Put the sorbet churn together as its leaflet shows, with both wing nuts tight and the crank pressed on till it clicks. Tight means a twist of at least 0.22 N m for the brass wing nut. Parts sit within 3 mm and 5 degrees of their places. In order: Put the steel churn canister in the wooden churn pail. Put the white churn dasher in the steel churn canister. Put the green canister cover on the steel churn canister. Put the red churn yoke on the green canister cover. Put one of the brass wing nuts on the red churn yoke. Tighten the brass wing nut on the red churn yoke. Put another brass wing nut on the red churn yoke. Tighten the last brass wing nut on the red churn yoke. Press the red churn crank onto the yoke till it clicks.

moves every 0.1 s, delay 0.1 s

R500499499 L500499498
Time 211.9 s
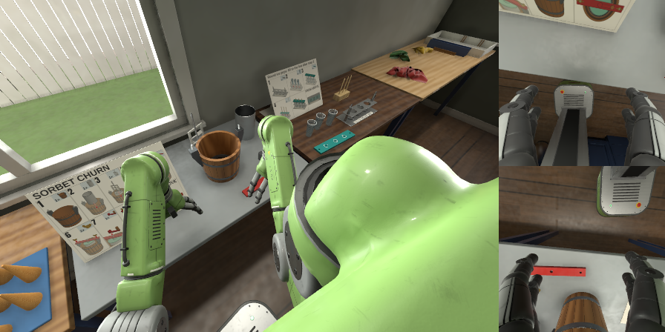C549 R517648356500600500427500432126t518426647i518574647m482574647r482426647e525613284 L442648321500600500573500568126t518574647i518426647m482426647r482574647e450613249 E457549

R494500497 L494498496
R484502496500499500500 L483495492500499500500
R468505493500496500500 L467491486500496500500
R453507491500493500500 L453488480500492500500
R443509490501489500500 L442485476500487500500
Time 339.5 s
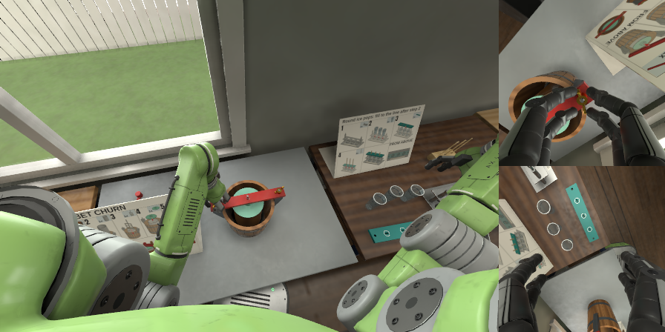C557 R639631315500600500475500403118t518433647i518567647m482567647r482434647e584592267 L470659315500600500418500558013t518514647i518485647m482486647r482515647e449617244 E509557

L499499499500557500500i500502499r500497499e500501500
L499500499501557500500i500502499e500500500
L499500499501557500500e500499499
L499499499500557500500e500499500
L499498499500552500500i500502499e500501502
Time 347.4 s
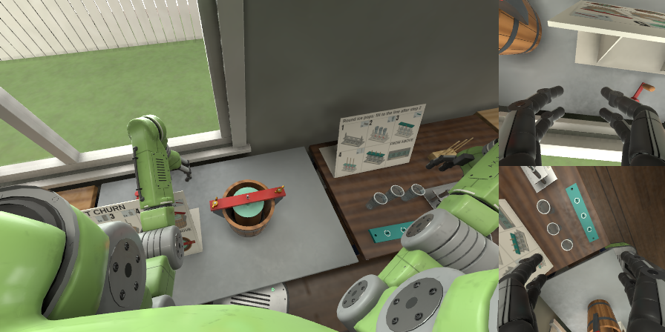C557 R639629315500600500475500403118t518433647i518567647m482567647r482434647e584592267 L428665343501600499407501462056t519536646i518464647m482465647r482537647e447622270 E509557

L437530508501458501500e479510516
L437529507501459501500
L437529505501461502500
L437528505501463502500
L437529506501466501500
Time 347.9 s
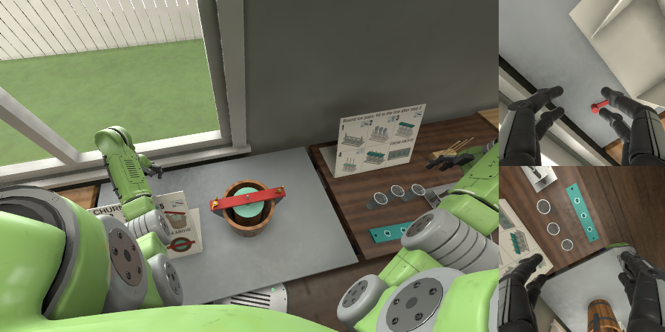C557 R639630314500600500475500403118t518433647i518567647m482567647r482434647e584591266 L395681347501600499456499410056t519536646i518464647m482464647r482536647e435627280 E509557

L439530506501470501500
L444532505501475501500
L458531504501484502500
L472528502
L487521500
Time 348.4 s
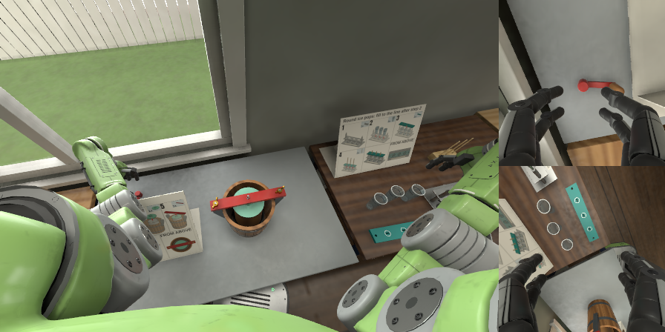C558 R639629314500600500475500403118t518433647i518567647m482567647r482434647e585591266 L368697350501600498497498400056t519536646i518464647m482464646r482536647e418623292 E509557

L497512499502500501500
L501506499
hold
hold
hold
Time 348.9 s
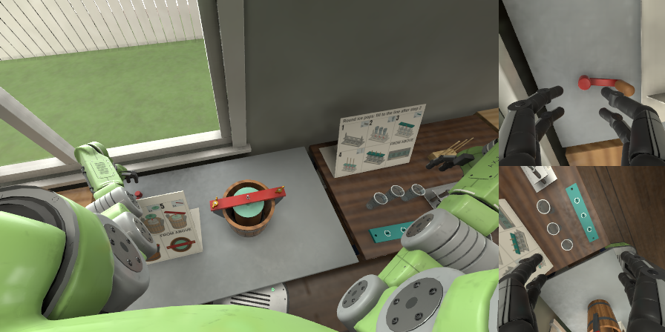C557 R639629314500600500475500403118t518433647i518567647m482567647r482434647e584592266 L365702350500600500497500400056t519536646i518464647m482464646r482536647e414622294 E509557

hold
hold
L502499499
hold
hold
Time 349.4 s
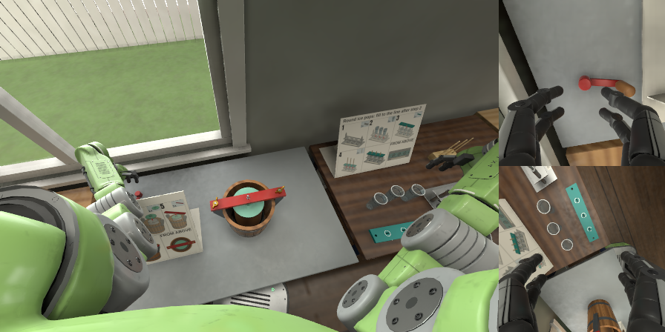C557 R639629314500600500475500403118t518433647i518567647m482567647r482434647e584591266 L366702350500600500497500400056t519536646i518464647m482464646r482536647e415622293 E509557

hold
L500504497500503500500t500495500i500506500m500505500r500494500
L500510495500505500500t500489500i500511500m500511500r500489500
L500517495t500488500i500512500m500512500r500488500
L501521497t500488500i500512500m500512500r500488500
